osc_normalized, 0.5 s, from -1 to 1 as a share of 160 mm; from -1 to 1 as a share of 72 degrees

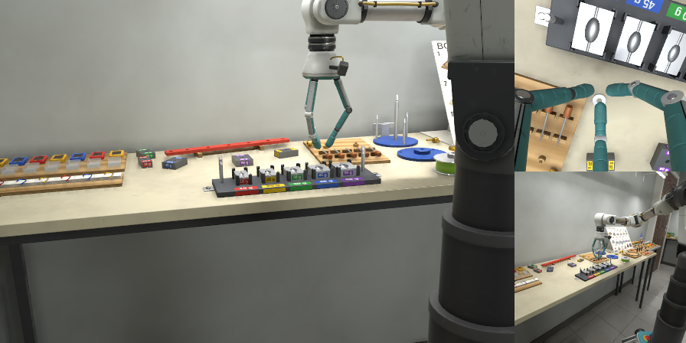R 467 -333 67, 0 1 -100, 82 57 0, 17, tips 0 -15 199, 13 8 200, -12 8 199. Base. Camera -183 697 342, 61 -75 -27, -78 -63 -3

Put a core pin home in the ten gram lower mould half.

[0.090, -0.162, -0.015, -0.001, 0.004, -0.567, 0.81, 0.000, 0.000, 0.000, 0.000, 0.000, 0.000, 0.000, 0.000, 0.000, 0.000, 0.000, 0.000]
